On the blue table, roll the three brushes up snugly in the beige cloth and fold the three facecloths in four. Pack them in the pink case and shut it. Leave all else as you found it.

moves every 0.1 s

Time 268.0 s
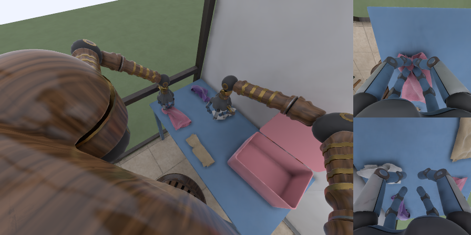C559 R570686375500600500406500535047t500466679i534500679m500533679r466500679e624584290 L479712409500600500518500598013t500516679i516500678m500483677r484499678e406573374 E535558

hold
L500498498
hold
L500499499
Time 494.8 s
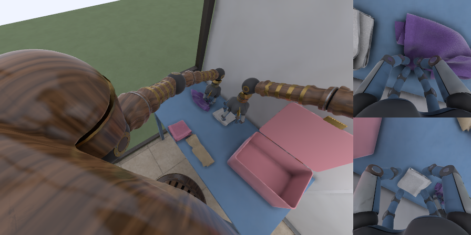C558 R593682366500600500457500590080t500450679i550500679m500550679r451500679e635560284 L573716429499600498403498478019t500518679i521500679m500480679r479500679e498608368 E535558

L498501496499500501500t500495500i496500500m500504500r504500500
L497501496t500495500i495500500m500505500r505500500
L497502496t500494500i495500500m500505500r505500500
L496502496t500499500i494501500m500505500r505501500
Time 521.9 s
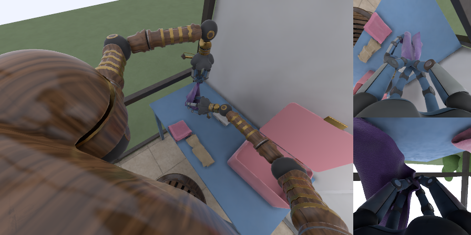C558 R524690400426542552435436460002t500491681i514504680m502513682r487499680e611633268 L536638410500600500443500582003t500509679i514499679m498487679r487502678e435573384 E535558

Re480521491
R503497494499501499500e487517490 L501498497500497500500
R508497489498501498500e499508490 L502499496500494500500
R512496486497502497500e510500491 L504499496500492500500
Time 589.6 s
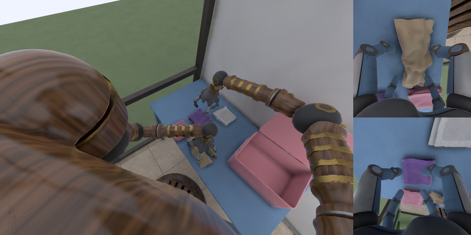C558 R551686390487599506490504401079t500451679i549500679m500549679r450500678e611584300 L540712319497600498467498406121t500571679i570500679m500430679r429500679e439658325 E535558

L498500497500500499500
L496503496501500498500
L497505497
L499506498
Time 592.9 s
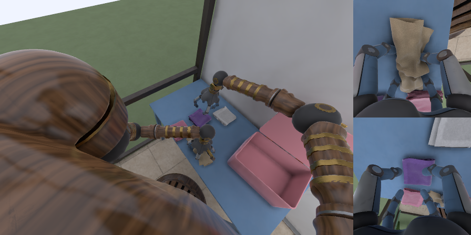C558 R551686390487599506490504401079t500451679i549500679m500549679r450500678e611584300 L539716318500600499467499406073t500538679i566500679m500446678r449500679e436657326 E535558

Lt500495500m500504500r505500500
Lt500499500r505500500
Lt500500499r505500500
Li500501500m500505500r505500500
L500503498r505499500
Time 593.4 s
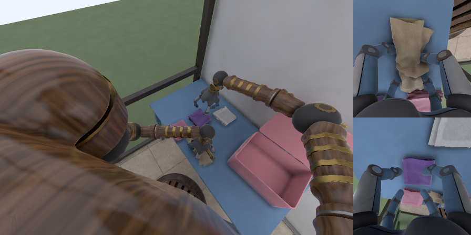C558 R551686390487599506490504401079t500451679i549500679m500549679r450500678e611584300 L539716318500600499467499406072t500538679i566500679m500447679r454501679e436657326 E535558

Lm500505500r506499500
hold
Lt500500501m499506500r506499500
Lr507499499
hold
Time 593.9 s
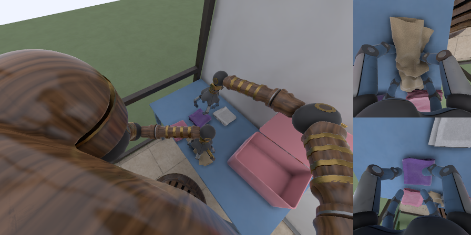C558 R551686390487599506490504401079t500451679i549500679m500549679r450500678e611584300 L539716318499600500467500406071t500538680i567500679m501447680r456501680e437658326 E535558

Lt500500499m499507499r508499499
Lr503499499
hold
Lt500497499i496500500m499505499r507498498
Lt500490497i486500498m499515496r516498495
Lt500485494i477500496m499523493r525498491
Lt500484493i475500495m499527491r526498489
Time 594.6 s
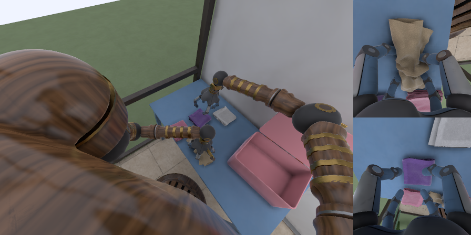C558 R551686390487599506490504401079t500451679i549500679m500549679r450500678e611584300 L539716318500600500467500406068t500536678i564499678m502448679r459503679e436657326 E535558

Lt500484493i477502495r523496490
hold
L500503498m494526492
hold
Li481507496
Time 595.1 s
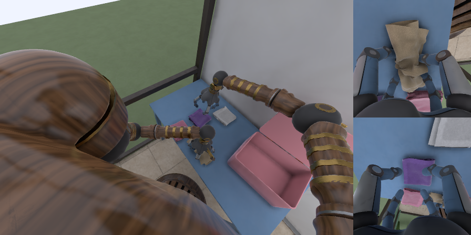C558 R551686390487599506490504401079t500451679i549500679m500549679r450500678e611584300 L539716318500600500467500406064t500534677i558493678m507451678r467508676e436657326 E535558

L500503498r517492493
Lt500485494
hold
hold
Lm493526492
hold
hold
Li481508496r517492493
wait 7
Lt500485494
hold
hold
hold
L500500498r517492492
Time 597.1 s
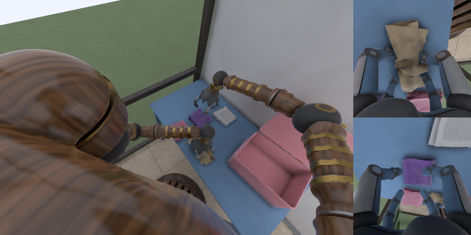C558 R551686390487599506490504401079t500451679i549500679m500549679r450500678e611584300 L539716318500600500467500406062t500534678i557492678m509452678r468508676e436657326 E535558

L500498498
L500495499t500484493i481508495
L500492499
L500491498m491526491
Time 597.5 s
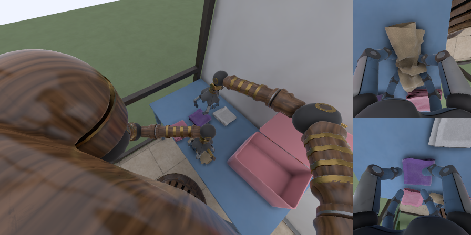C558 R551686390487599506490504401079t500451679i549500679m500549679r450500678e611584300 L539714318499600499467499406056t500531677i553492677m508455678r471507675e437658325 E535558

L500492498t500486494i483509496m491524492r515493494
L500493499t500489496i486507497m492521493r514493495
L500493499t500494499m498509498r506498499
L500492499t500495500i494501499m500506499r505499499
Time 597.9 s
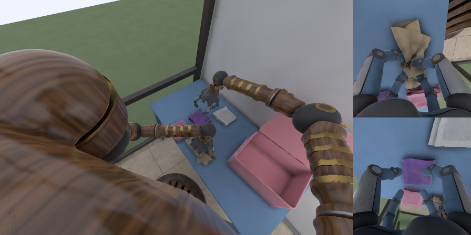C558 R551686390487599506490504401079t500451679i549500679m500549679r450500678e611584300 L539711318499600499467499406020t500517672i537500673m500477671r486500670e437658325 E535558

L500492498t500495499i494500499m500505499r505500499
L500491498t500495499i494500499m500506499r506500499
L500492499t500495499m500505499r506500499
L500495499t500494499i496500499m500504499r507501498
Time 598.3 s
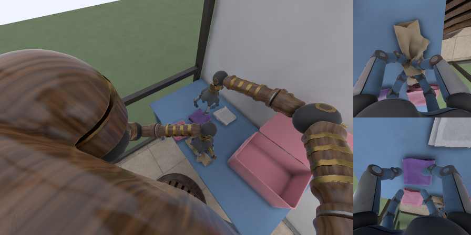C558 R551686390487599506490504401079t500451679i549500679m500549679r450500678e611584300 L539709318499600499467499406012t500513673i531500672m500482670r489498670e438658326 E535558

Lt500493498i496500499m500505499r507502497
Lt500493497r508502496
Lt500492497i497500500m499507498r510502496
Li497500500m499507497
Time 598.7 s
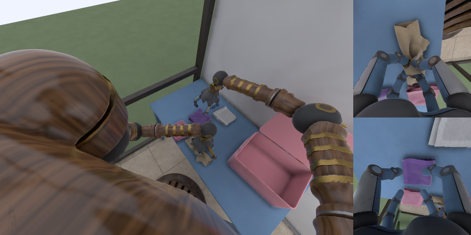C558 R551686390487599506490504401079t500451679i549500679m500549679r450500678e611584300 L539708318499600499467499406010t500512674i528500671m501483672r489498672e438658326 E535558

Lt500491496m499508497r511502495
L501498499t500490495i497500499m499509495r512503493
Lm499510495r513503493
L500499499501500499500t500489495i498500500
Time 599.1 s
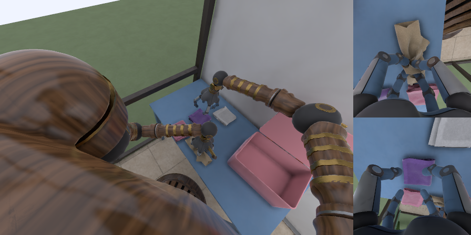C558 R551686390487599506490504401079t500451679i549500679m500549679r450500678e611584300 L539708318499600499467499406009t500511675i524500671m502483673r489497673e438658326 E535558

L499500498502499496500i498500500
L499500498503499494500t500489494m498511495r514503492
L499500498503499494500t500488494i498500500r515504492
L499499498503499494500m498512494
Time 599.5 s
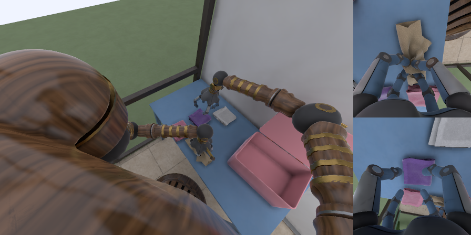C558 R551686390487599506490504401079t500451679i549500679m500549679r450500678e611584300 L539709318508600503469506405008t500510677i522500671m502483674r489496674e433656326 E535558

L499500497503499493500t500488493i498500499r516504491
L499500497503499493500t500487492i498500499m498514493r517504490
L499500498504499493500i498500499
L499499498503499495500
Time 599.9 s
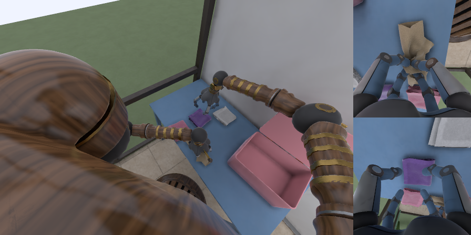C558 R551686390487599506490504401079t500451679i549500679m500549679r450500678e611584300 L539709317517598508471513405006t500510677i521500670m503484674r490496675e425654327 E535558

hold
L501499498500500499500t500486492
L501499498
Li499500500r518504490
Lm496513493
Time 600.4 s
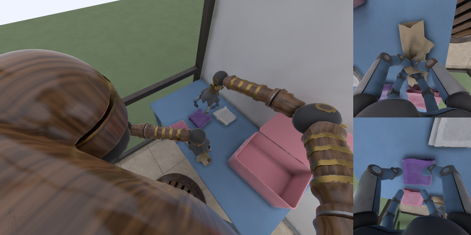C558 R551686390487599506490504401079t500451679i549500679m500549679r450500678e611584300 L539709317519598509472514405005t500510677i520500670m504485674r490496675e424653327 E535558

L500499499t500492495i503500502m496508496r512504493
L501499499t500519503i523500507m496483504r484504503
L501500499t500548505i541500510m496451507r454504506
L501500499t500559503i544500507m497445506r438503504
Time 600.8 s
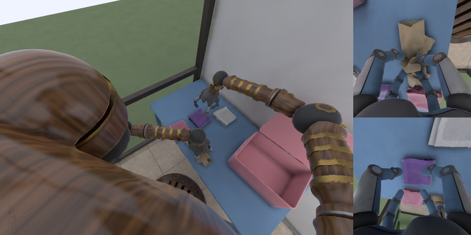C558 R551686390487599506490504401079t500451679i549500679m500549679r450500678e611584300 L539710317519598509471514405068t500543682i549500679m501456680r462500680e424653327 E535558

L502500500t500540499i537500501r454501501
Lt500524496i522500499m500476498r466500498
L502499500r486500498
Lr494500499
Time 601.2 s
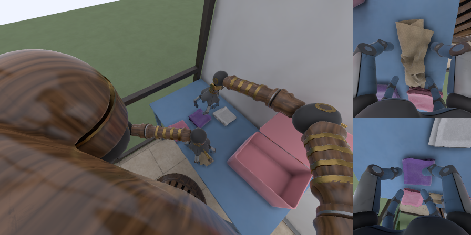C558 R551686390487599506490504401079t500451679i549500679m500549679r450500678e611584300 L540710318519598509471514405132t500577679i576500679m500425680r423500679e425653327 E535558

L502498499t500501500
hold
L502498499
hold
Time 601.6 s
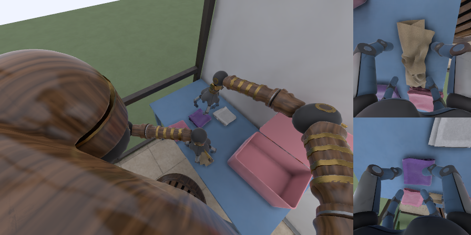C558 R551686390487599506490504401079t500451679i549500679m500549679r450500678e611584300 L541710318519598509472514405136t500578679i577500679m500422679r422500679e425654327 E535558

L502499500
hold
L501498499
L502497499
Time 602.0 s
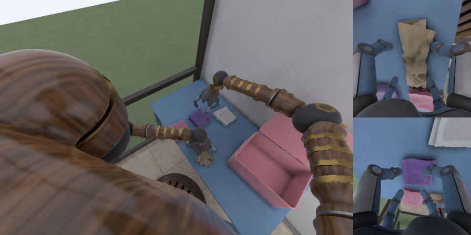C558 R551686390487599506490504401079t500451679i549500679m500549679r450500678e611584300 L541710318519598509472514405136t500578679i577500679m500422679r422500679e426654327 E535558

hold
L501499499
L501499499
L501498499
L501498499
L501498499
